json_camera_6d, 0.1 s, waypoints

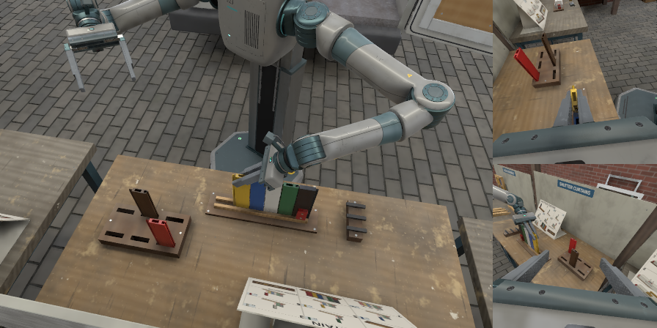R -394 -236 883, 35 93 -13, -91 30 -30, 128. L -25 50 948, -71 32 63, 18 -78 60, 12. Base. Camera 955, 1 -61 -79
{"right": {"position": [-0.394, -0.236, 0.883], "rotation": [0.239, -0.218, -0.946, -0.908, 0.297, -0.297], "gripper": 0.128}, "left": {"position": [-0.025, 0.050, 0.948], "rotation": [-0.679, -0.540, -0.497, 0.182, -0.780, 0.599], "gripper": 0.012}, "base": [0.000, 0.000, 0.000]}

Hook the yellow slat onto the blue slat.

{"right": {"position": [-0.394, -0.236, 0.884], "rotation": [0.239, -0.219, -0.946, -0.908, 0.296, -0.297], "gripper": 0.128}, "left": {"position": [-0.025, 0.054, 0.952], "rotation": [-0.686, -0.539, -0.489, 0.180, -0.776, 0.604], "gripper": 0.000}, "base": [0.000, -0.001, -0.001]}
